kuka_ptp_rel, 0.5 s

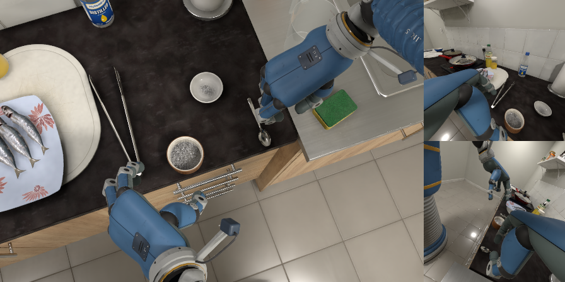R joints 119 0 -10 66 -131 72 63, 733 -213 1035, -10 1 -99, 0 100 1, 13, tips 29 48 176, 32 103 178, 11 70 119, -19 64 106. L joints 130 15 42 127 57 67 0, 655 100 1081, 41 -34 -85, -64 -77 0, 112, tips 26 -6 198, 42 -144 200, 11 -143 200, -18 -64 106. Torso joints 346. Camera 516 54 1898, 24 -9 -97, -33 -94 1

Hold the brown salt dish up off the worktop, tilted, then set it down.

END
